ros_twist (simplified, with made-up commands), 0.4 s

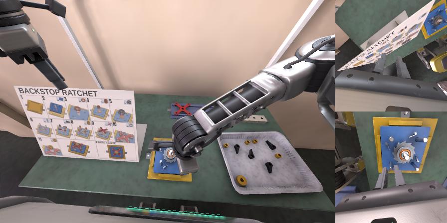R 240 -34 78, 0 -1 -100, 97 25 0, 19. L 345 304 331, 0 0 -100, -73 -68 0, 30. Base. Head 4 50. Camera 117 5 503, 64 4 -77, 7 -100 0

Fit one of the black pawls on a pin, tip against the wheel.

right_twist: {linear: {x: 0.063, y: -0.132, z: 0.068}, angular: {x: 0.00, y: -0.01, z: 0.40}}
right_gripper: {position: 0.022}
left_twist: {linear: {x: 0.000, y: 0.000, z: 0.000}, angular: {x: 0.00, y: 0.00, z: 0.00}}
left_gripper: {position: 0.030}
cmd_vel: {linear: {x: 0.000, y: 0.000}, angular: {z: 0.000}}
head: {pan: 0.00, tilt: 0.00}
